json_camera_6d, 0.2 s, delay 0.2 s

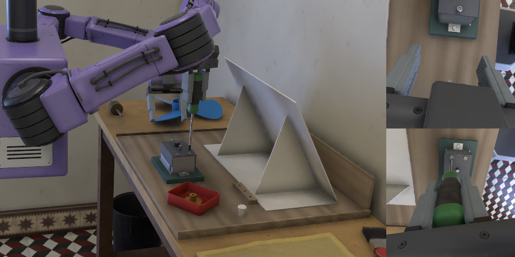R 3 -79 1508, -6 94 34, -83 14 -54, 30. L -68 -33 1702, 9 97 -24, -97 2 -26, 78. Base. Camera 1486, 7 -94 -34
{"right": {"position": [0.003, -0.079, 1.508], "rotation": [0.550, 0.317, -0.773, -0.833, 0.142, -0.535], "gripper": 0.030}, "left": {"position": [-0.068, -0.033, 1.702], "rotation": [0.247, -0.253, -0.935, -0.965, 0.023, -0.261], "gripper": 0.078}, "base": [0.000, 0.000, 0.000]}

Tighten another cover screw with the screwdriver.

{"right": {"position": [0.001, -0.073, 1.512], "rotation": [0.542, 0.296, -0.787, -0.839, 0.139, -0.525], "gripper": 0.000}, "left": {"position": [-0.068, -0.033, 1.702], "rotation": [0.247, -0.253, -0.935, -0.965, 0.024, -0.261], "gripper": 0.078}, "base": [0.000, 0.000, 0.000]}
